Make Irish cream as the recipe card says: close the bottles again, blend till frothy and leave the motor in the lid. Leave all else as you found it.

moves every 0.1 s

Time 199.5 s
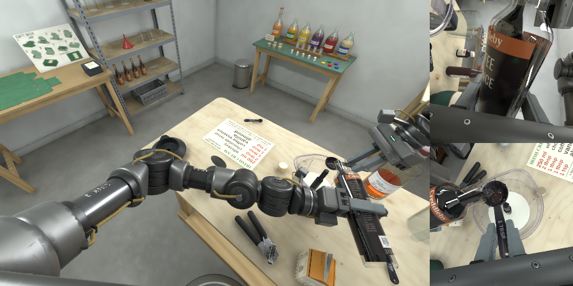C549 R598608320453588502507502600017e653533261 L592605285598503482500401484055e462603313 E505549

hold
L499498500499500500500
hold
hold
hold
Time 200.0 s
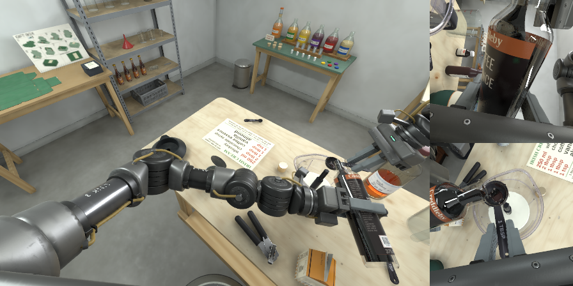C549 R598608320453588502507502600017e653533261 L592605285598503482500401485055e462603313 E505549

hold
hold
L500498500
L500498500499500500500
hold
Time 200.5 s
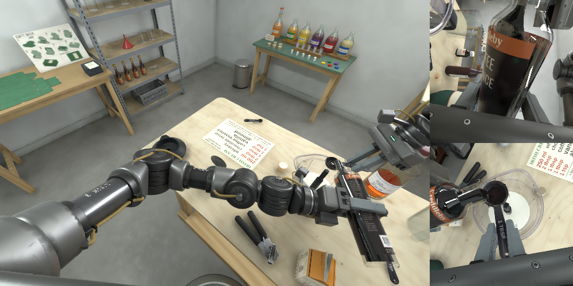C549 R598608320453588502507502600017e653533261 L592605286598503482500401485055e462603313 E505549

L499498499
hold
hold
hold
hold
